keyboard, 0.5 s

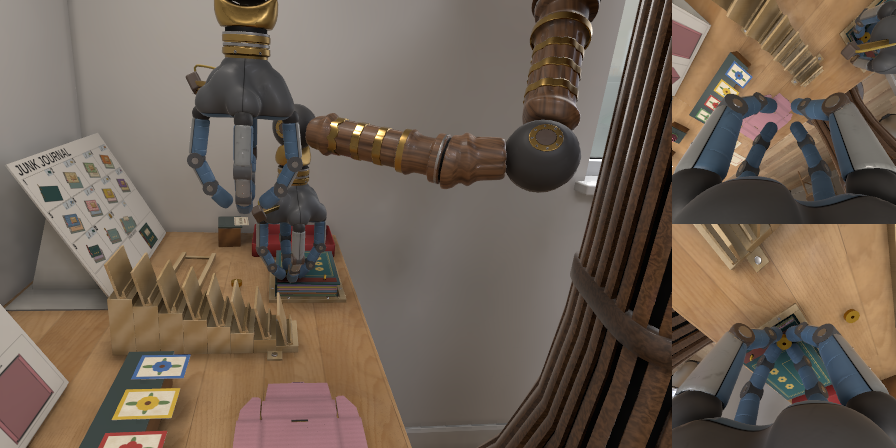R -69 374 854, 0 100 0, -30 0 95, 17, tips 0 -17 179, 18 0 179, 0 19 178, -19 0 179. L -115 165 624, 0 100 0, -12 0 99, 36, tips 0 28 179, 28 0 179, 0 -28 178, -27 0 179. Base. Camera 434, 2 30 95, 100 -6 0

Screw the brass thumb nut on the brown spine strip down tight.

R> e23 x15 index 1 0 0
